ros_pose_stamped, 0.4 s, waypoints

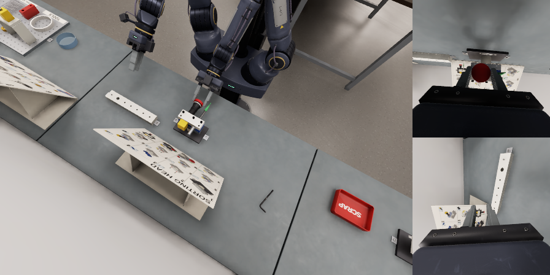R 494 -260 1063, 71 0 -70, -69 -18 -70, 24. L 409 -7 933, 82 1 -58, -1 100 0, 44. Base. Camera 838 204 1648, -37 -13 -92, -50 86 9
right_pose: {position: {x: 0.4942, y: -0.2599, z: 1.0628}, orientation: {x: -0.709, y: 0.589, z: -0.296, w: 0.249}}
right_gripper: {position: 0.0236}
left_pose: {position: {x: 0.4095, y: -0.0070, z: 0.9333}, orientation: {x: -0.004, y: 0.889, z: 0.002, w: 0.459}}
left_gripper: {position: 0.0441}
base: {forward: 0.0000, left: 0.0000, turn_left: 0.000}

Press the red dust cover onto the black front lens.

right_pose: {position: {x: 0.4939, y: -0.2598, z: 1.0629}, orientation: {x: -0.709, y: 0.589, z: -0.297, w: 0.249}}
left_pose: {position: {x: 0.4074, y: -0.0070, z: 0.9336}, orientation: {x: -0.002, y: 0.889, z: 0.002, w: 0.458}}
left_gripper: {position: 0.0591}
base: {forward: -0.0003, left: 0.0000, turn_left: 0.000}
